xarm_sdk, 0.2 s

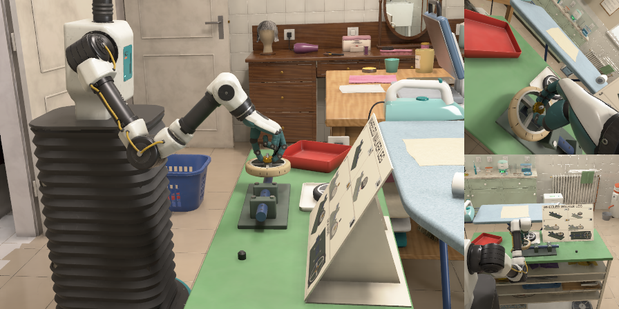R 559 -273 108, 0 -1 -100, 98 21 0, 21, tips 16 29 124, 24 65 125, 6 65 125, -9 40 59, -21 40 54. Base. Camera 726 -1840 588, -16 94 -29, 99 15 -4
arm.set_servo_cartesian([558.5, -273.2, 107.9, -179.9, 0.4, 102.4])
arm.set_gripper_position(189)
arm.move_thumb(15.5, 28.7, 124.2)
arm.move_index(23.7, 65.4, 125.2)
arm.move_middle(6.5, 64.7, 125.0)
arm.move_ring(-9.4, 40.5, 59.2)
arm.move_little(-21.0, 40.0, 53.7)
base.move(0.0, 0.0, 0.0)

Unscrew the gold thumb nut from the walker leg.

arm.set_servo_cartesian([558.7, -273.5, 109.1, -179.7, -0.2, 129.9])
arm.set_gripper_position(59)
arm.move_thumb(16.4, 43.7, 119.5)
arm.move_index(22.3, 58.3, 123.4)
arm.move_middle(6.3, 57.4, 122.1)
arm.move_ring(-10.5, 41.6, 57.1)
arm.move_little(-20.8, 40.2, 52.5)
base.move(0.0, -0.1, 0.0)
